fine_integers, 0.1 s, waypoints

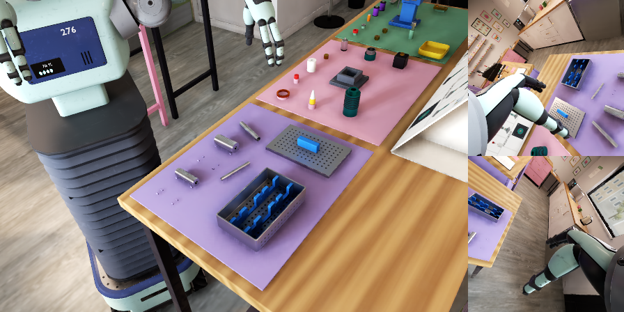R 406 -34 321, -1 0 -100, 100 0 -1, 81, tips 13 -10 103, 18 89 104, 3 89 105. L 432 365 235, 0 -1 -100, -100 0 0, 81, tips 13 10 103, 18 -89 104, 3 -90 105. Base. Camera 1023 58 571, -69 27 -67, 43 90 -8
40550,-3362,32058,-22201,-22218,102,8060,1260,-1024,10333,1784,8896,10429,338,8945,10527,43176,36479,23458,22182,-22139,15,8060,1272,1030,10332,1781,-8901,10427,342,-8950,10525,0,0,0

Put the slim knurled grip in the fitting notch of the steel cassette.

40353,-3727,32125,-22195,-22214,23,8060,1259,-1023,10334,1785,8896,10429,337,8944,10527,43028,36137,23678,22227,-22180,14,8060,1272,1030,10332,1781,-8901,10427,342,-8950,10525,29,120,-30
